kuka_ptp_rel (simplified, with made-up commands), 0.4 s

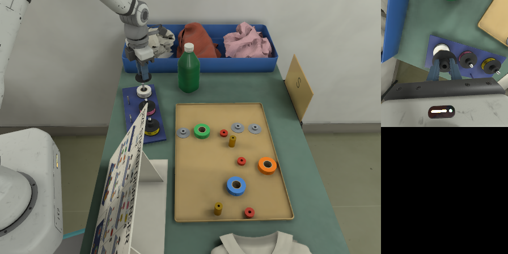R joints -45 42 95 0 43 29, 470 403 110, 0 0 -100, 26 -96 0, 22. Torso joints 489. Base. Camera 365 -398 720, 22 62 -75, 95 -32 1

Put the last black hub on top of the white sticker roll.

PTP_REL {A1 -0.68, A2 1.05, A3 -0.46, A4 -0.03, A5 -0.59, A6 0.70}
GRIP(17.9)
